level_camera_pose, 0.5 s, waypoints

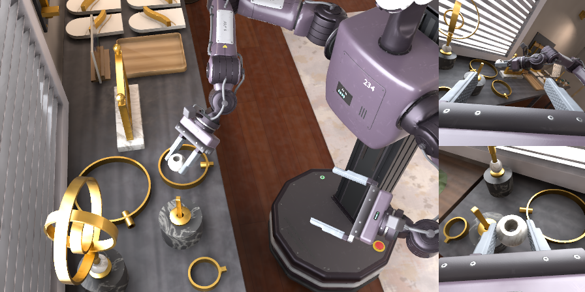R -102 1020 693, -58 62 -54, -68 0 74, 46. L 242 865 504, -86 8 50, 43 -42 80, 110. Camera 1223, 1 81 59, 100 -1 0
R475755423442562446432500574046 L560716376414508550543458580110

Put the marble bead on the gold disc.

R476751400443562445431500572037 L561716376414507551543458580110
